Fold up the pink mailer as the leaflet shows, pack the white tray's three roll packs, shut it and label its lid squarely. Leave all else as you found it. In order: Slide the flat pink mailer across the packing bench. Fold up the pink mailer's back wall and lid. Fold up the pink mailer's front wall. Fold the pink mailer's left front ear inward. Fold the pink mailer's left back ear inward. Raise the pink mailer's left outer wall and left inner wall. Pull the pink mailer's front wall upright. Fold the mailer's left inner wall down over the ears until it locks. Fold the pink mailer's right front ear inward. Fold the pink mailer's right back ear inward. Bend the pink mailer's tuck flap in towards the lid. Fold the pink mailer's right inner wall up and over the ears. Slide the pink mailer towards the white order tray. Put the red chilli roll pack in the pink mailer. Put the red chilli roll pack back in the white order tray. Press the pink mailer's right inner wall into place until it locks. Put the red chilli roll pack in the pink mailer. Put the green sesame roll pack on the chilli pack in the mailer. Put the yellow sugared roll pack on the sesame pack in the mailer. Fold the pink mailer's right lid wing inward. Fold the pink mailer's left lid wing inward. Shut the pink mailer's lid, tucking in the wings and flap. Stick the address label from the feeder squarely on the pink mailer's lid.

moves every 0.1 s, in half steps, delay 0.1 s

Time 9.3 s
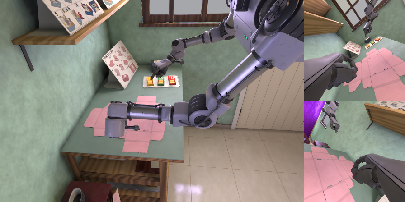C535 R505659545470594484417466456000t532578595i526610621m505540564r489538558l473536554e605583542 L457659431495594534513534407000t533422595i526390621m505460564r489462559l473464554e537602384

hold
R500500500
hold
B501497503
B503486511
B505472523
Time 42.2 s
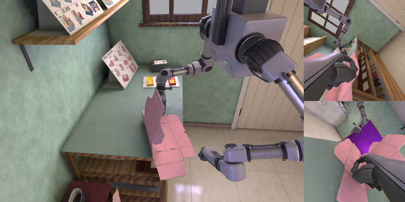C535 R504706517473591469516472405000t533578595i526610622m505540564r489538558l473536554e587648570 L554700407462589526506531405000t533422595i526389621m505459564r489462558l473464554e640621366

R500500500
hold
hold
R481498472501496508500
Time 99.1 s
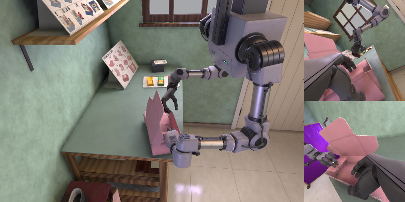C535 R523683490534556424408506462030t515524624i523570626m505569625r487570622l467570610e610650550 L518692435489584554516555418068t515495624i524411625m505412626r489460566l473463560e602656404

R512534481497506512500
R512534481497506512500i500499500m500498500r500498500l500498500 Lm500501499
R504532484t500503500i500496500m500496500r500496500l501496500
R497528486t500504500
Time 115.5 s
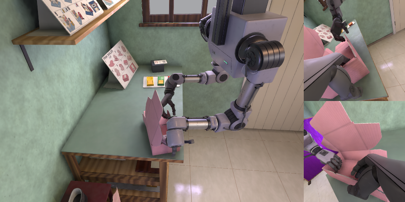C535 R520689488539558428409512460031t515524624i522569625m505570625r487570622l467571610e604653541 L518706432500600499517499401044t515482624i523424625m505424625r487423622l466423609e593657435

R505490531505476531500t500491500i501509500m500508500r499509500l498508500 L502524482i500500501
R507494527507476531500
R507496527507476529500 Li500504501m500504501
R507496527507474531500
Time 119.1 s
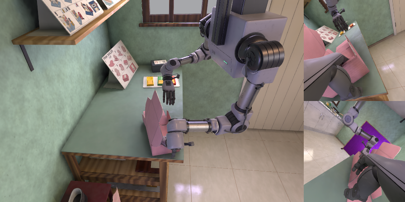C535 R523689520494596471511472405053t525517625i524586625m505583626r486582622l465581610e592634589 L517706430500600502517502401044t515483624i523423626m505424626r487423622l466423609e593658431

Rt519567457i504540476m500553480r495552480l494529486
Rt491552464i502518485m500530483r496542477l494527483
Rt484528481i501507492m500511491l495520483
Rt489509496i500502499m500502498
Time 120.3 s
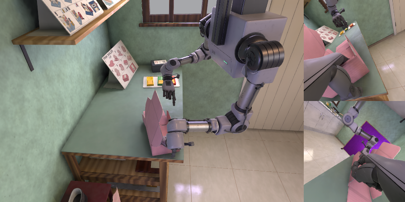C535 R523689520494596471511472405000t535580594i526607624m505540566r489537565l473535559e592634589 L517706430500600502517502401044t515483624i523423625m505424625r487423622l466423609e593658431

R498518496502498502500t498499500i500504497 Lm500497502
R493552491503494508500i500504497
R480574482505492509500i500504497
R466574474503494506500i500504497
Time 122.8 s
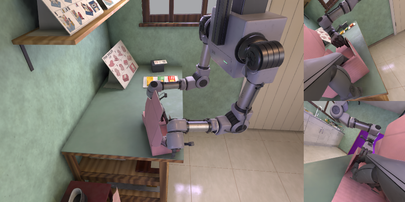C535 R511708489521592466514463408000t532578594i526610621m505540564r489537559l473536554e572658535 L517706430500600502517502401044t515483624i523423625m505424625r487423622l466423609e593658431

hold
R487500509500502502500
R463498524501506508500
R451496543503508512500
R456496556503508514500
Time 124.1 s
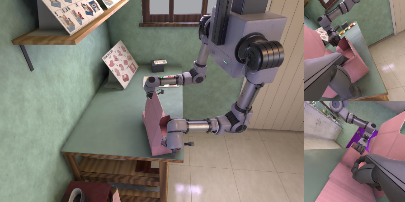C535 R500707500509594467512466407000t532578594i526610621m505540564r489537559l473536554e569657546 L517706430500600502517502402044t515483624i523423625m505423625r487423622l466423609e593658431

R493488586505502511500
R476486590503504506500 Lm500495502
R451486569500508500500 Lm500495502
R423492544498510496500
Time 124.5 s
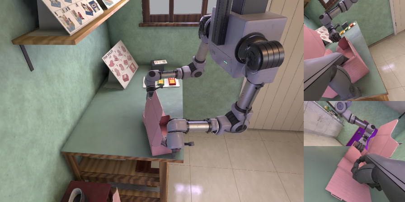C535 R498705514503595469512469406000t532578594i526610621m505540564r489537559l473536554e569653560 L517706430499600502517502402044t515483624i523424625m505423625r487423622l466423609e593658431

R410498519498512496500
R403502502498512496500
R407506484498512498500 Li499512499
R415510467498512502500
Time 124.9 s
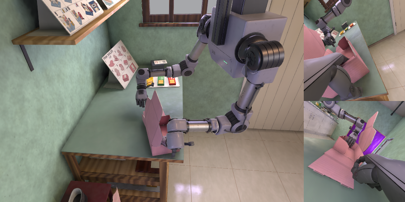C535 R478704520504594467502467406000t532578594i526610621m505540564r489537559l473536554e553650561 L517706430500600502517502402044t515483624i523424625m505424625r487423622l466423609e593658431

R451514449497510506500 Lm500495503
R500518438495508508500
R550518449493504511500 Li499512499
R574514482490502517500
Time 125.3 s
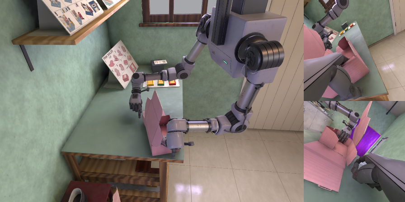C535 R471707510498593464498464407000t532578594i526610621m505540564r489537559l473536554e545650551 L517706430500600502517502401044t515483624i523424625m505424625r487423622l466423609e593658431

R581506496490500523500
R582506484489500527500i500499501
R573506459489504525500
R560506442490508521500i500500501
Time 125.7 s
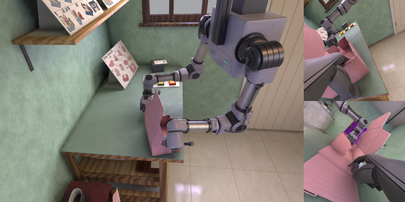C535 R486708507483589458503458409000t532578594i526609622m505540564r489537559l473536554e565654556 L517706430499600502517502401043t515483624i523425626m505424625r487423622l466423609e593658431

R544506430486512515500i500501500 Lm500494502
R522510424481516508500 Li499510499
R500512424477522504500i500502499
R481512428478528502500
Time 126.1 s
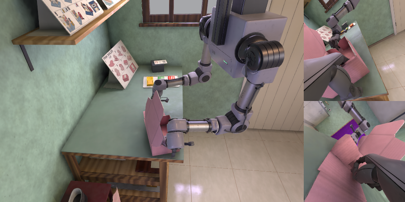C535 R492710492470582452498449414000t532578594i526608623m505540564r489537559l473536554e579657549 L517706430499600502517502402043t515483624i523425626m505424625r487423622l466423609e593658431

R478508445484524500500
R487504472i500503499
Ri500502499
Ri500502499
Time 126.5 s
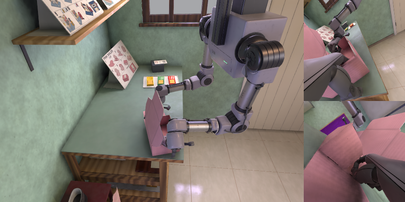C535 R489711483464578448488441420000t532578594i526610622m505540564r489537559l473536554e580658540 L517706430499600502517502402044t515483624i523424626m505423625r487423622l466423609e593658431

Ri500502499 Li499510498
Ri500501499
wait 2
Ri500499500
hold
Li499510499
Ri500499501
R509498511504494500500i500498501
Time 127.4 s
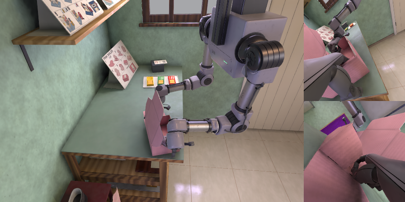C535 R489711483464578448488441420000t532578594i527611620m505540564r489537559l473536554e580658540 L517706430499600502517502402044t515483624i523424625m505424625r487423622l466423609e593658431

R521494534510482499500
R522492559516474498500
R513488572522474498500
R494486580521478496500i500501500
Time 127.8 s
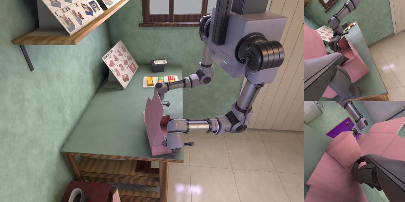C535 R492710490469581450496447416000t532578594i526609621m505540564r489537559l473536554e580657546 L517706430499600502517502402044t515483624i523424625m505423625r487423622l466423609e593658431

R477490588515480488500
R469488599508480483500
R479482604504480480500 Lm500496502
R495474606500480480500
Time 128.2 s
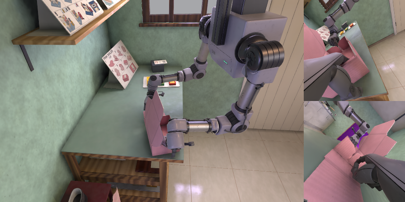C535 R489707508482588456507456410000t532578594i526610621m505540564r489537559l473536554e570653559 L517706430499600502517502402044t515483624i523424625m505423625r487423622l466423609e593658431

R504464599492482481500
R508454595484484480500 Li499510500
R511450586476486479500 Lm500496503
R512458562478490484500
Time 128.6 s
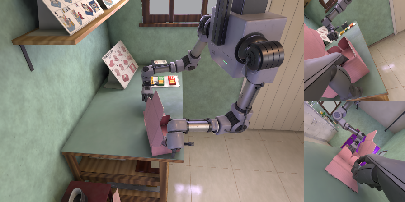C535 R489701527497588452512452413000t532578594i526610621m505540564r489537559l473536554e559645575 L517706430499600502517502402044t515483624i523424625m505424625r487423622l466423609e593658431

R507480527
R504496502 Li499509499m500495502
R502502496498500498500
hold
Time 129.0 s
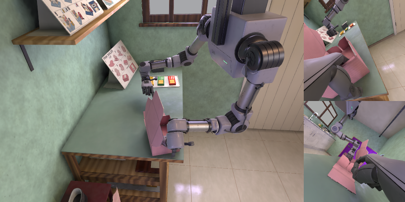C535 R491694537508581442512442420000t532578594i526610621m505540564r489537559l473536554e555640580 L517706430499600502517502401043t515483624i523424626m505424626r487423622l466423609e593658431

Li499509498
hold
Rt500498502
Rt499484515i500499501m500498511r500498505l500499501
Rt494453531i500497503m500510541r501499527l501496515 Li499508499
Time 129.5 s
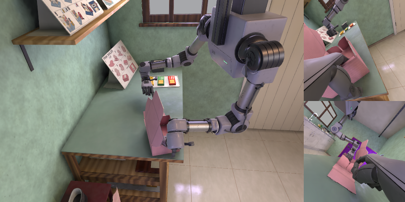C535 R491694537508581442511441420000t532578595i526610621m505540564r489537559l473536554e555640580 L517706430499600502517502401043t515483624i523424625m505424625r487423622l466423609e593658431

Rt487427527i500496503m500541557r499521555l499507541
Rt485431512i500496502m500565544r496556555l492541551
Rt489455498m500554518r495567531l486568530
Rt494479496l489552507
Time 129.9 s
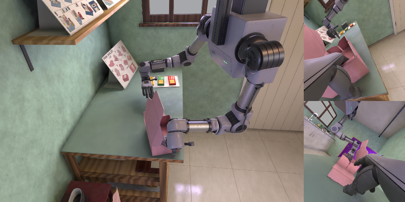C535 R491694537508581442511441420068t521509627i526607624m505577624r488558616l472545599e555640580 L517706430499600502517502401044t515483624i523424625m505423625r487423622l466423609e593658431

Rm500509499r498519498
Rt499497499r499507499l498509496
Rm500502500 Li499508500
R501486488494502497500t500503501i500497500m500496500r500496500l500499501
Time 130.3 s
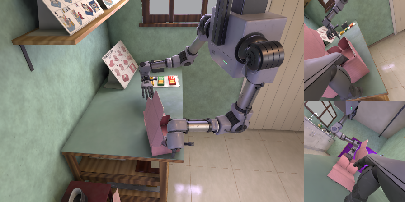C535 R491694537508581442511441420096t515488623i526604625m505605625r484605622l461598605e555640580 L517706430499600502517502401044t515483624i523424625m505424625r487423622l466423609e593658431

R501456468481508492500t500506501i499494500m500492500r501491500l502493503
R501434454471514489500t500509501i499492500m500489500r501489500l502493503
R501424448467516487500t500510500i499493499m500489500r501490500l501495502
R502426446467516487500t500510500i499492499m500489500r501490500l501494503
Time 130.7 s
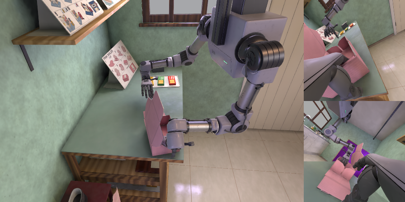C535 R491686531509573433504432427087t515495624i525596626m505598625r485597622l462595607e557640581 L517706430499600502517502401044t515483624i523424626m505423625r487423622l466423609e593658431

R502424444465516486500i500496500m500495500r500496500l502492502 Li499508499m500496502
R502424446465516486500t500506500i500495500m500495500r500496500
R502424444465516486500i500498500m500499500r500497500
R502424440465516486500t500514500i499493500m500496500
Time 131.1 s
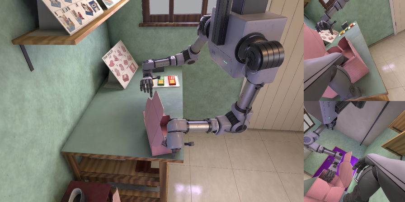C535 R490670520506555417490418444069t515505624i524589626m505588625r486588622l464586609e562639584 L517706430499600502517502401044t515483624i523424625m505423625r487423622l466423609e593658431

R503428434467516487500t500502500i500498500m500499500 Lm500496502
R506438422471514489500m500499500
R514458409479510494500
R512476423488506497500 Lm500496502
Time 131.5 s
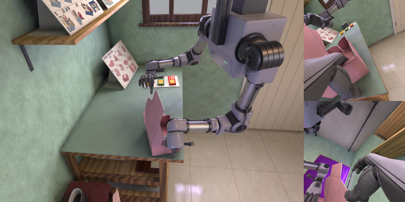C535 R491654505501535406477409465060t515510624i524585625m505585625r486586622l464585609e567642581 L517706430499600502517502401043t515483624i523425625m505424625r487423622l466423609e593658431

R506490458494504497500 Li499507499
hold
hold
Lm500497502
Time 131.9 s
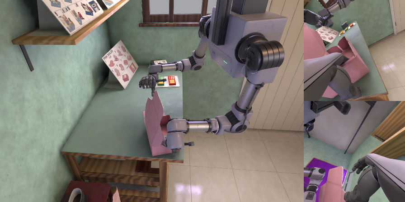C535 R492651495499530405474408472062t515509624i524585625m505585625r486586622l464585609e571647574 L517706430499600502517502401044t515483624i523424625m505423625r487423622l466423609e593658431

Li499507500
hold
R502502500
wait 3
R510500463500500504500
R518500427499500506500 Lm500498502
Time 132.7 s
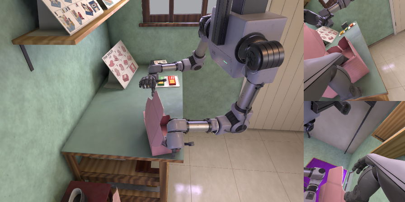C535 R492651495499530405474408472062t515509624i524585625m505585625r486586622l464585609e571647575 L517706430499600502517502401044t515483624i523424625m505423625r487423622l466423609e593658431

R520500406499500506500
R517500415500500504500t500502500i500498500m500498500r500498500l501497500
R512500447499498512500t500503500i500499500m500499500r500496500 Lm500498502
R506500481500496522500t500511500i500495500m500497500r500497500
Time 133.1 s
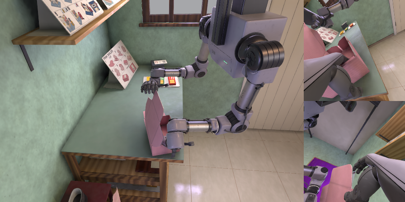C535 R495651479498529404478407472061t515509624i524585625m505585625r486585622l464584609e575654558 L517706430499600502517502401044t515483624i523424625m505423625r487423622l466423609e593658431

R502500500499494528500t500502500i500498500
R504502500499494528500t500506500i500496500m500497500
R504502498497494528500t500496500i500501500m500499500
R504502500497494528500t500498500i500499500m500499500r500498500l500499500
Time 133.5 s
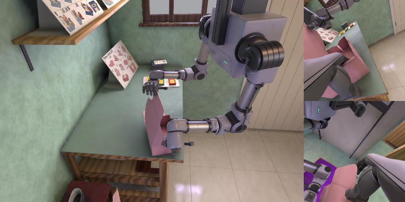C535 R496651477496528404496404473052t515515624i524581625m505582625r486583622l465582609e572655554 L517706430499600502517502401044t515483624i523424625m505424625r487423622l466423609e593658431

R506502501499494528500m500499500 Lm500498502
R508502501499496528500l500499500
R508504501499496528500t498499500
R508504501499494528500t497499500 Li499506500
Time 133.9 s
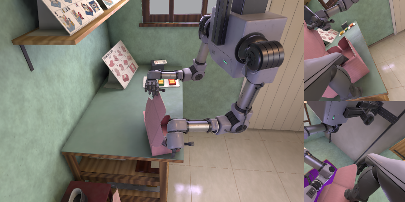C535 R497651477494525403516405474052t517514624i524581625m505581625r486581622l465581609e569655554 L517706430499600502517502401044t515483624i523424625m505424625r487423622l466423609e593658431

R508504501499494528500t496499500
R508504499499494528500t496501500i500498500m500498500r500498500l501497500
R508506499499494530500t497504500m500499500
R508508501501494532500t497512498i500494499m500497499
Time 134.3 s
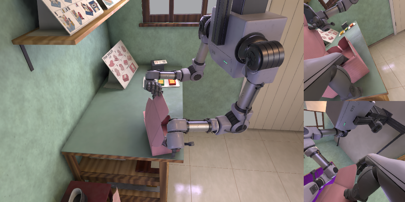C535 R499652477493523403535409476052t519514625i524581625m505580625r486580622l465580609e566655553 L517706430499600502517502401044t515483624i523424626m505423625r487423622l466423609e593658431

R508508501500494534500t498520496i499489499m500495499
R506508499502494536500t497519496m500495499
R506508499502494534500t497508499i499491499
R506508499502494534500t496499501i500495500m500500501
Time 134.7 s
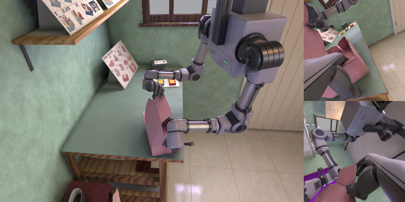C535 R500653478492522403555420477034t520528622i523577625m505575624r486579622l465578609e564655552 L517706430499600502517502401044t515483624i523424626m505424625r487423622l466423609e593658431

R506512499502494534500t496496501i500496500m500501501
R504516498503494532500t496495501i500498500m500502501
R502518498503494530500t496493501
R500520498503494528500i500499500 Li499505499
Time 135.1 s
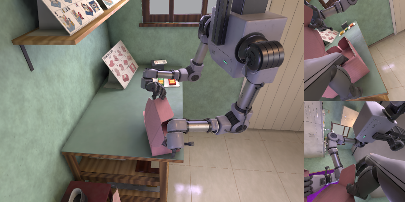C535 R501655478490521403573435479034t518527623i523577625m505576625r486579622l465578609e562655551 L517706430499600502517502401044t515483624i523424626m505424625r487423622l466423609e593658431

R498532498501494526500t497491501i500500499m500501500l500501500
R494540497500494520500t498490501i500501500m500502500
R494532497t498490500i500501500m500503500r500501500l500502500 Lm500498502
R496516498502498504500t498491500
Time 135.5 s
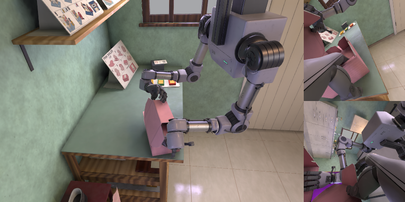C535 R501660478490519402584448481041t517522624i523579625m505577625r486579622l465579609e560655548 L517706430499600502517502401044t515483624i523424625m505424625r487423622l466423609e593658431

Rt497491500
Rt497491500
R498506498t497493500i500497500m500499500r500498500l500498500 Li499505500
R492518497502502500500t496493500
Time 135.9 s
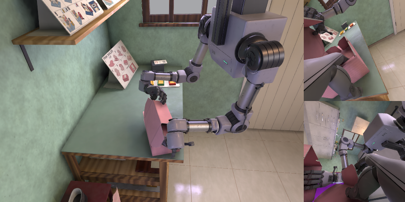C535 R501662478491519402585450482047t517518624i523580625m505580625r486580622l465580609e560655547 L517706430499600502517502401044t515483624i523424625m505424625r487423622l466423609e593658431

R486532497504504500500t497499500i500499500m500498500l501497500
R486532495506510505500t499504500i500501500m500495500r500496500l501495500
R488524495507516511500t500506500m500493500r501493500l501494500
R493518493510524515500l501494500 Li499505501
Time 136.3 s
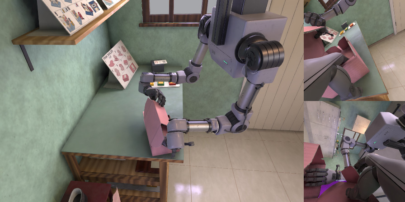C535 R499666477487521403584451478046t515519624i524581625m505577625r487577622l466576609e559655546 L517706430499600502517502401044t515483624i523424625m505424625r487423622l466423609e593658431

R495514493513530513500t500505500m500500499r501494500l501494500
R495510493512532505500t499507500r500499500l501495500
R494508495508530497500t500503500m500498500r500500499l500502500
R496506496507528491500t500503499i500496500m500496500l499504500
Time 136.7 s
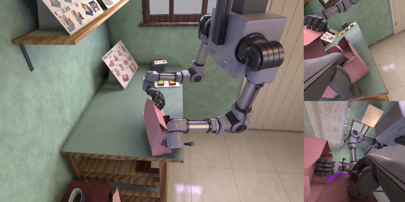C535 R497669476468525409582460460039t515525624i524581625m505578625r487573622l467569609e567656549 L517706430499600502517502401044t515483624i523424626m505423626r487423622l466423609e593658431

R496506496507524491500
R498504498505516494500t500503499i500495500m500494499l500500501 Lm500499501
Rl500499500 Li499505499
hold
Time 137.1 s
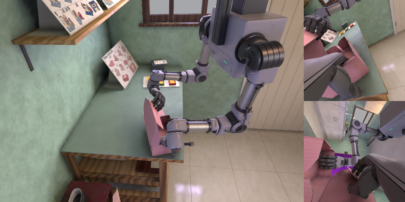C535 R495669476456531416573458447034t515529623i523577625m505577625r487573621l467573609e574656549 L517706430499600502517502402044t515483624i523424626m505423626r487423622l466423609e593658431

R500502500500502498500
hold
hold
hold
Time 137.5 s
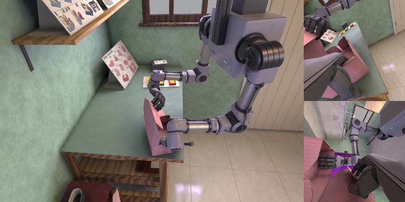C535 R495669476455531416572457446031t515530623i523576625m505576625r487572621l467571609e575656549 L517706430499600502517502401044t515483624i523424625m505423625r487423622l466423609e593658431

Li499504500
hold
hold
hold
hold
hold
Lm500500502
Li499505501
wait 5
Li500504499
Lm500500501
hold
R502502500500494502500
R502502500497484506500
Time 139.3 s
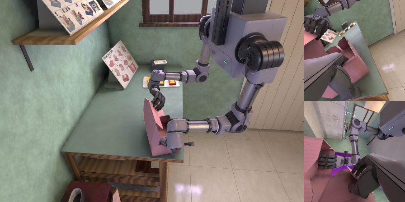C535 R495669476455531416572457446031t515530623i523576625m505576625r487572621l467571609e575656549 L517706430499600502517502401044t515483624i523424625m505424625r487423622l466423609e593658431

R502500502495478508500
R504500502495476508500t500502500i500498500m500495500
R506498503493476505500t500501500m500496500
R506496501492478497500t500495501m500499500r500501500l500502500
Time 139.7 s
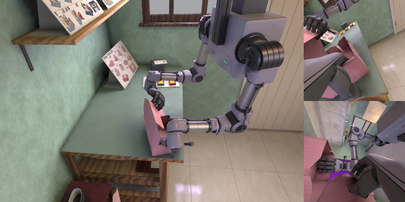C535 R496669477467526409582460459028t515531623i523576626m505573625r487572621l467571609e569656549 L517706430499600502517502401044t515483624i523424625m505424625r487423622l466423609e593658431

R504496500493478491500t500490501m500502500r500502500l499503500
R504496500493478489500t500493501i500495500m500499500r500499500l500500501 Li500503501
R506492503493480487500t500493501i500498500m500502500r500501500l500502500
R510486503492482483500t500497500l500501500
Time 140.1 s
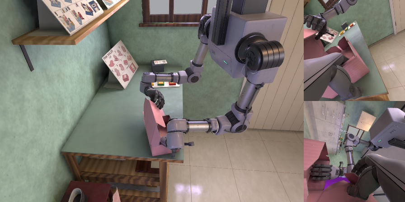C535 R498668477483522404585453474036t515523624i523575626m505572625r487573621l466573610e561656547 L517706430499600502517502401044t515483624i523424625m505423625r487423622l466423609e593658431

R510482503490484477500t500495500i500500499m500504500r500503500l499503500
R506480503491488473500t500498500i500500499m500502500l500501500
R502476500495496473500t500497500i500500499m500502500r500502500l500502500
R500474500499500476500t500495500i500504500m500504500r500505500l499505500
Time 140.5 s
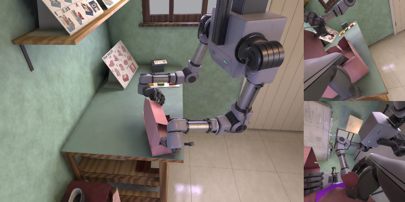C535 R499664477496518402577438486043t515518625i523576625m505576625r487576621l466575609e557655546 L517706430499600502517502401044t515483624i523424626m505423625r487423622l466423609e593658431

R496472500498504478500t500492500i501508500m500508500r499508500l498508500
R494472499498504478500t500492500i501510500m500508500r499508500l499505500
R484478496499506476500i500505500l499504500
R471484493501506470500l499503500
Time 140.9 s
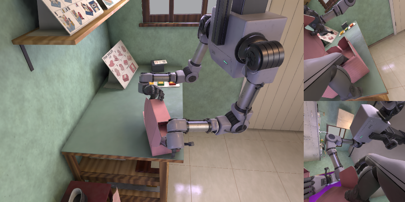C535 R498658477496518402566427484059t515510625i524585625m505584626r486584621l464583610e558655547 L517706430499600502517502401044t515483624i523424626m505423625r487423622l466423609e593658431

R459488492500508466500i500499500 Lm500501501
R455490491500508466500 Li500503500
R455490491500508464500
R455490491502508464500t499498500
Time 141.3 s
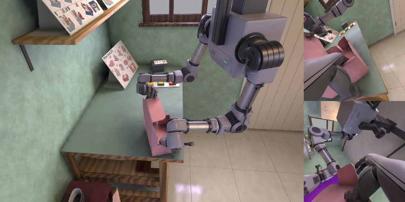C535 R490655476496519402546413481060t516510624i524585625m505585625r486585621l464586610e554654547 L517706430499600502517502401044t515483624i523424626m505423625r487423622l466423609e593658431

R459494492502508466500
R463500492503508472500
R465504492503508474500
R465506492503508474500t498498500
